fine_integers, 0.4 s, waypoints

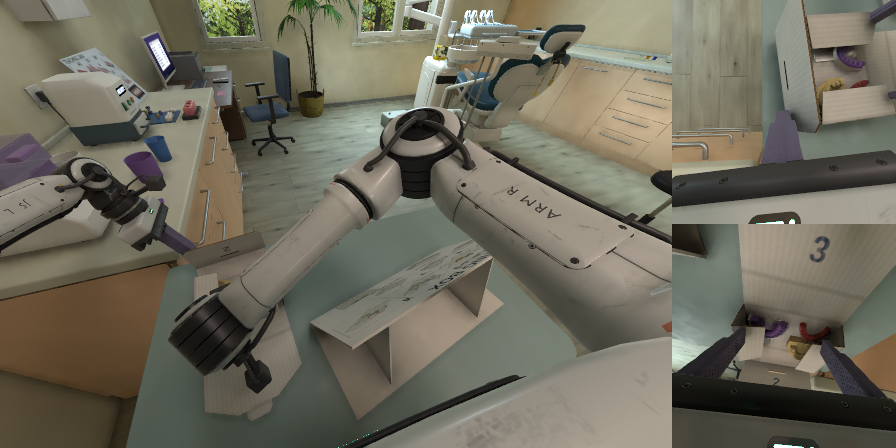R 417 93 914, 57 10 -82, -19 98 -1, 120. L 588 197 905, -9 -39 -92, -98 -12 14, 0. Base. Camera 147 -25 1368, 68 -22 -70, -31 -95 0
41683,9326,91365,-2458,25155,631,12015,58755,19724,90515,20999,-18064,2679,0,0,0,0

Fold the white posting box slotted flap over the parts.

41892,9171,90856,-2336,25219,668,12009,55207,19365,92134,21168,-18503,3286,0,4,-8,-3
